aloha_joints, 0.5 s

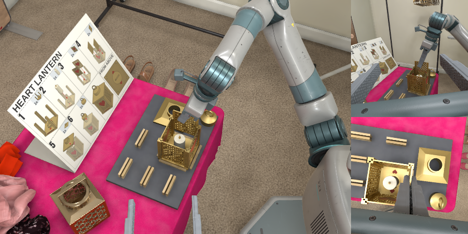R joints 146 44 -113 115 -68 90 86, 522 -262 144, 31 -13 -94, -40 -92 0, 2. L joints 78 31 -22 96 -60 72 -12, 576 84 316, 1 -100 -7, -99 -2 10, 128. Torso joints 315. Base. Camera 556 413 1150, -1 -56 -83, -100 1 1
[1.366, 0.547, -0.391, 1.670, -1.054, 1.250, -0.215, 1.00, 2.554, 0.769, -1.980, 2.006, -1.182, 1.576, 1.504, 0.01, 0.315, 0.000, 0.000, 0.000]

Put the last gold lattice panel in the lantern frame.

[1.366, 0.547, -0.391, 1.671, -1.054, 1.249, -0.215, 1.00, 2.503, 0.794, -1.997, 2.091, -1.244, 1.520, 1.566, 0.00, 0.315, 0.000, 0.000, 0.000]
